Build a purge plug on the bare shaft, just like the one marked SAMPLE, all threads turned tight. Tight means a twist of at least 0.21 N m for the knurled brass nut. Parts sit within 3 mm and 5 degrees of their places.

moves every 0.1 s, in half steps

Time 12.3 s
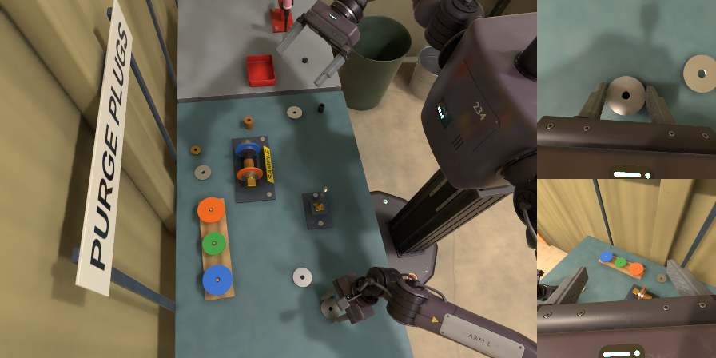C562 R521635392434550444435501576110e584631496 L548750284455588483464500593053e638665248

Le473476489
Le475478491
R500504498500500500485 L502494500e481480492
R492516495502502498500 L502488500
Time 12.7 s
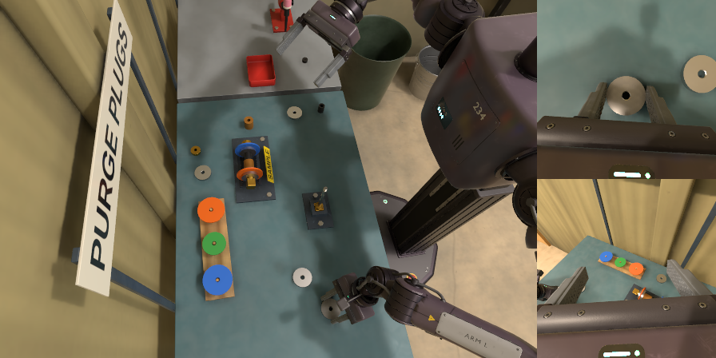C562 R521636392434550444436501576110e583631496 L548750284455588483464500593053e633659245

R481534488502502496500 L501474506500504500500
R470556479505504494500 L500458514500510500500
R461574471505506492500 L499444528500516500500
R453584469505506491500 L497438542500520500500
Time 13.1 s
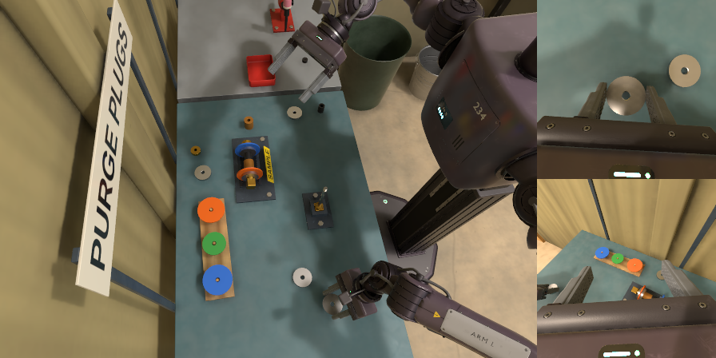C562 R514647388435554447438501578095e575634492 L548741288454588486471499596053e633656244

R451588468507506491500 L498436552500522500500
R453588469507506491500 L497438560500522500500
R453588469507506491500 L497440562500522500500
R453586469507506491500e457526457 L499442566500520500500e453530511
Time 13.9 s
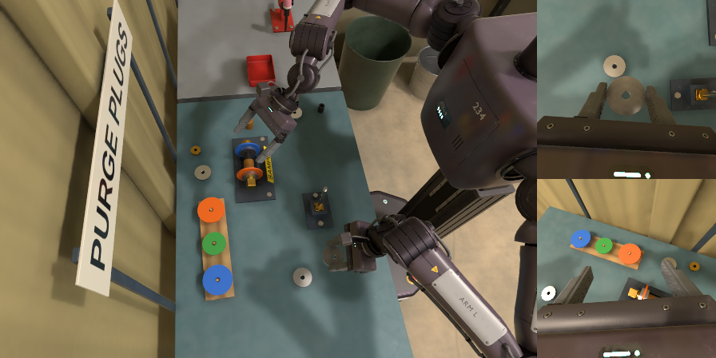C562 R493685374440568458445502583095e555646473 L546718313452587501501499600053e614663249

R455580471505506492500 L498460572500520500500e407462518
R455580471505506491500 L498462574500522500500e409446520
R453582469505506491500 L497464576500522500500e413440526
R451584466507506491500 L497468578500522500500e415446541
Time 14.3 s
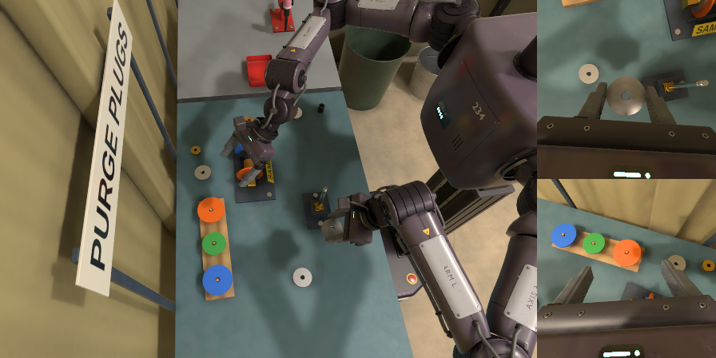C562 R482703367443575465449502586095e548652461 L546710329452587509517500598053e594652254

R451584468507506491500 L497472582500522500500e420454545
R453586467505506491500 L499480584500522500500e428460550
R453584469505506492500 L499488582500520500500e436458551
R455578471505506492500 L500496574502518500500e451456545
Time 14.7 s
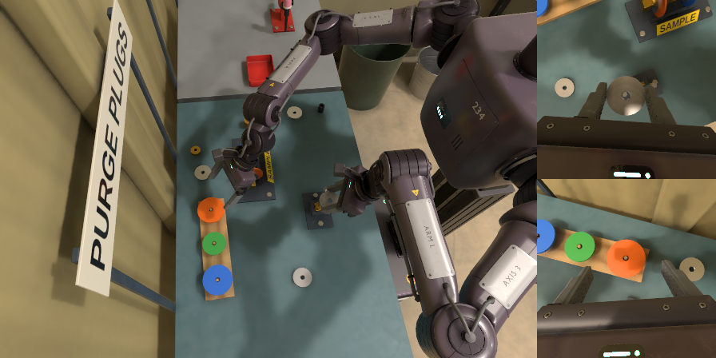C562 R470725359448581472453501588095e544658444 L544705349455588516535500594053e578642265

R461568473505506492500 L501502561502516502500e466460536
R472546479503504494500 L502504540500512502500e475474523
R483524488502502498500 L502504522500506500500e488490515
R492508497 L503502510e496498504
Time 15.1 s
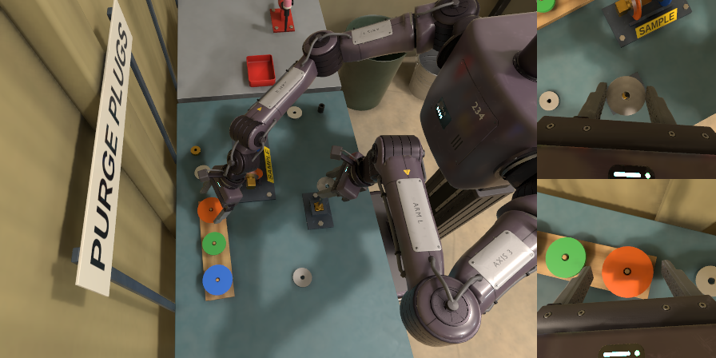C562 R464737354451584476456500590095e543661430 L544706358456587520543501590053e571636272

R500498500
hold
hold
hold
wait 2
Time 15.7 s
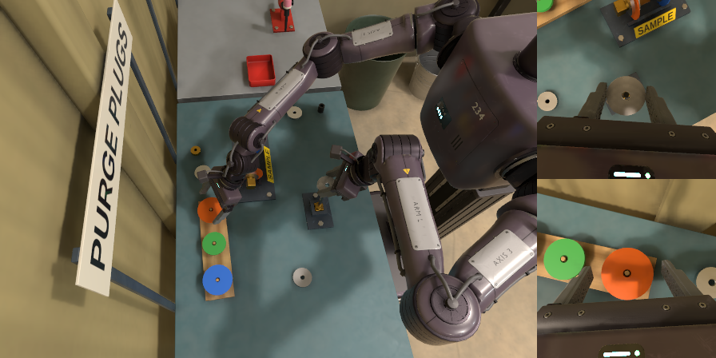C562 R463737354451584476456500590095e543661429 L544706359456587521543500590053e571636272

R504496500
hold
hold
hold
L502506502e500500500
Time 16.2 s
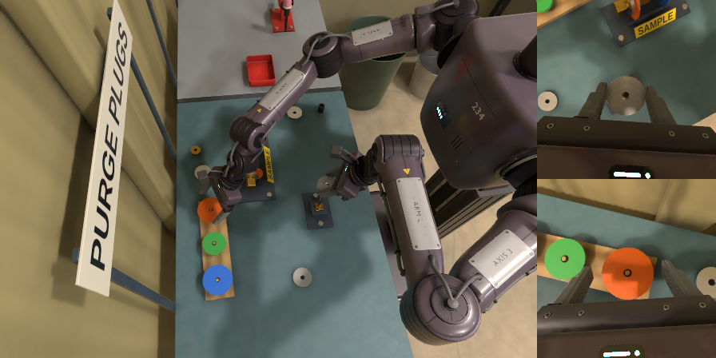C562 R463737354451584476456500590095e543661429 L544706359456587521543500590053e571636272

L502516502e500498500
L502522502e500506498
L502530500e503518494
R504502500 L504548500e505534492
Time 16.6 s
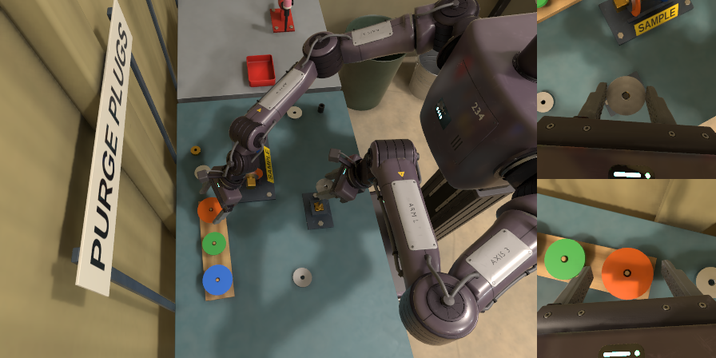C562 R463737354451584476456500590095e543661429 L544710359456588521543500590053e571637272

R502506500 L504568500e507542495
R502516502 L504580500
R504520502 L502582500
R504522502 L502576500
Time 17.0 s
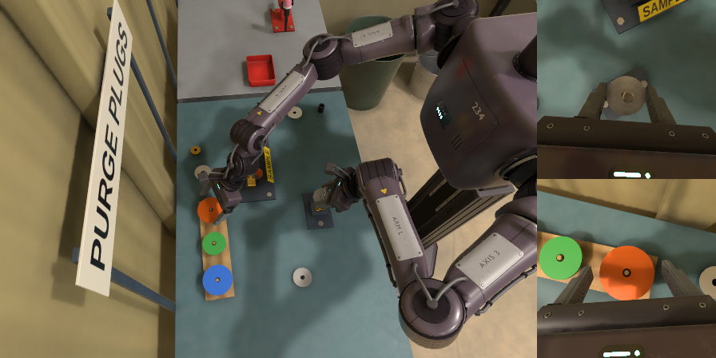C562 R463740354451584476456500590095e543662429 L544728359456588520543500590053e573647272

R504520502 L504566500
R502514500 L504544500
R502506500 L502524500
L502510500
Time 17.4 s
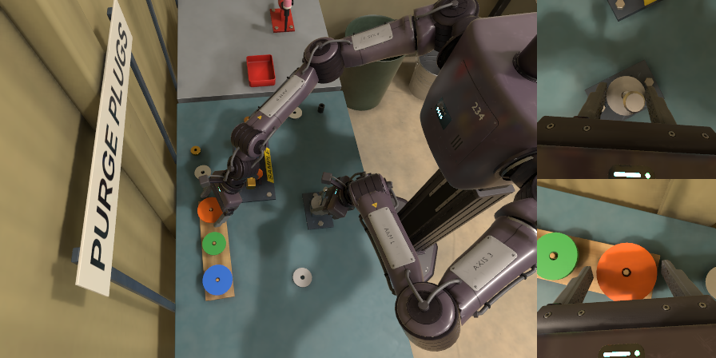C562 R463744354451584476456500590095e544663427 L544739359456587521543500590053e574653271

R504500502
hold
R502498500500500500460 L502498502500500500517
R502498500500500500460
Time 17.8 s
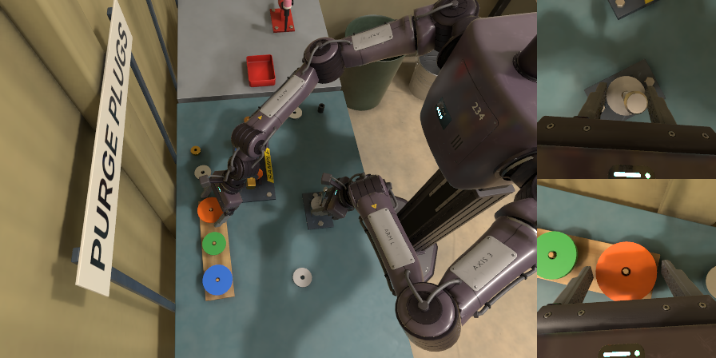C562 R463744354451584476456500590095e544663427 L544740359456587521543500590053e575653271

R502498500500500500460
R504498502500500500460 L502498500
R504496502500500500460
R502498500500500500490
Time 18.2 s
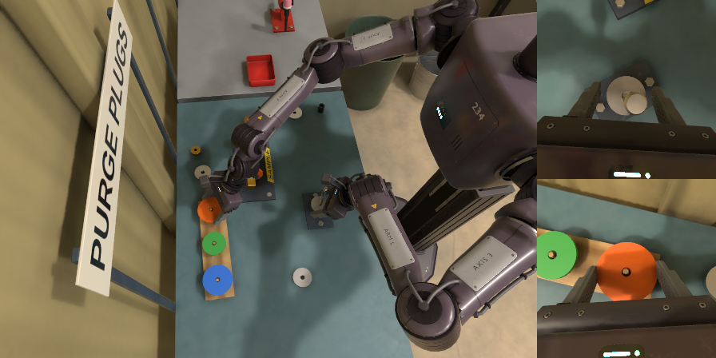C562 R463744354451584476456500590079e544663427 L544739359456587521543500590070e575653271

R502498500500500500490
R504498500500500500490
hold
hold
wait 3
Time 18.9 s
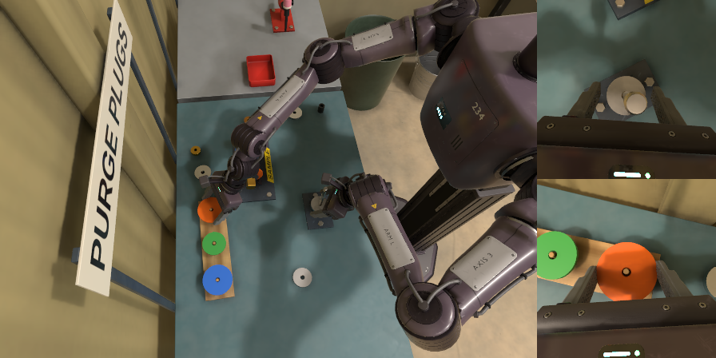C562 R463744354451584476456500590079e544663427 L544739359456587521543500590070e575653271

R502482502 L513490495
R504466502 L524482487500496500500
R514442502500498500500 L528476465500490500500
R532428502500494500500 L525476442500482500500
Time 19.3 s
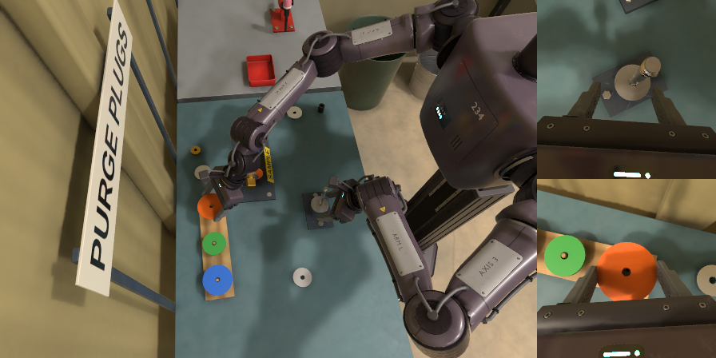C562 R465735354452584476455500589079e543661430 L548736353455588518538500592070e577652268

R554424502500490500500 L503486420500476500500
R574428502500488500500 L480500405500472500500e555476444
R586434504500490500500 L465510399500472500500
R592440502500490500500 L459516403500472500500
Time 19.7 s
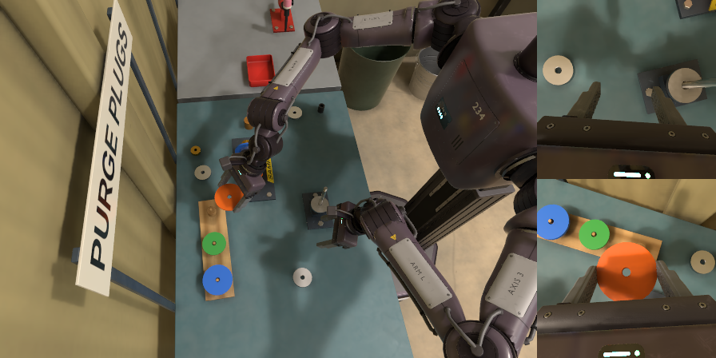C562 R481720355453584472448499585079e543657443 L543736332453588509518499598070e589647256

R596448503500488498500 L454520404500472500500
R598454505500488498500 L452524408500472500500
R600460505500488498500 L453528414498472502500
R604464504500488498500 L460528425498476502500
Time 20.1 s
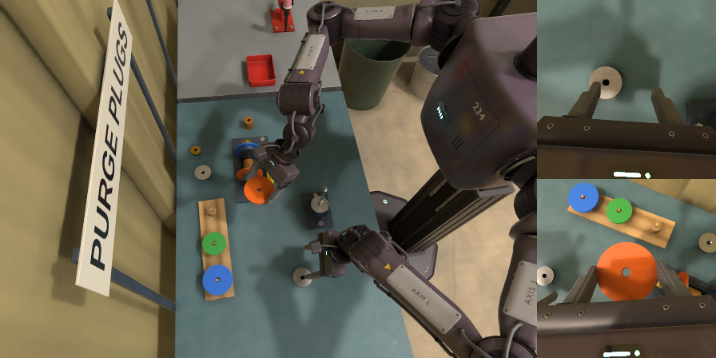C562 R503711356456584468440500580079e545655451 L533742313451587499497500600070e597647251

R606472504500488500500 L470522446500482500500
R608476504500488500500e500482514 L481514468500488500500
R610484504500488498500e493458509 L493506487
R610492504500488498500e490452503
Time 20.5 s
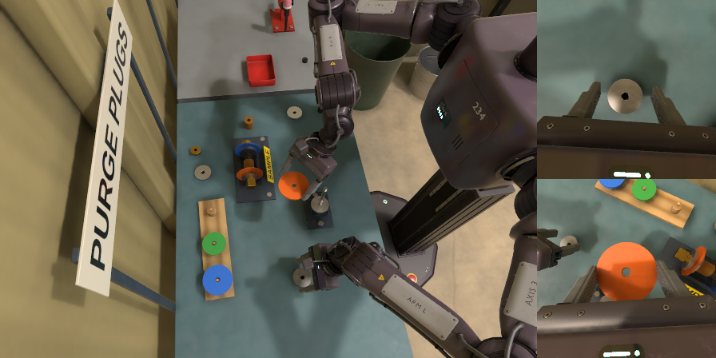C562 R523706356458584464434500575079e545650455 L529745306452587495490500599070e598648251

R606502504500490498500e489458493
R598508505500490498500e489464489
R572510504500492500500e491470487
R544510503500496500500e493488491
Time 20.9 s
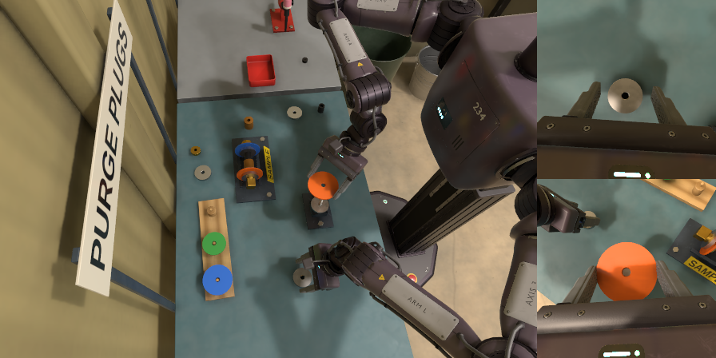C562 R544708357461584461429500570079e543642453 L529745306452587495490500599070e598648251

R522506500e497498492
hold
R502498502
hold
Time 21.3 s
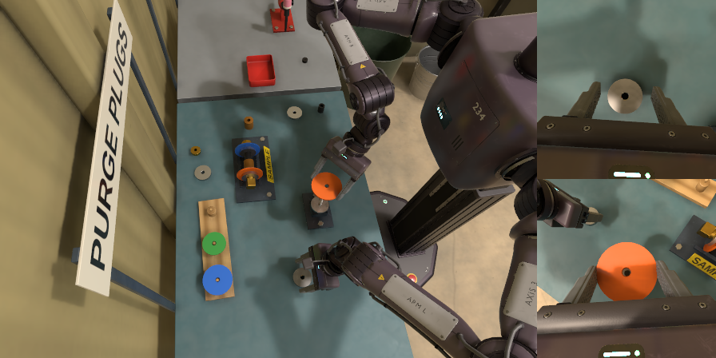C562 R545708357462584461429500570079e543641451 L529745306452587495490500599070e598648251

hold
hold
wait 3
R504508502 L502498502
R504516502
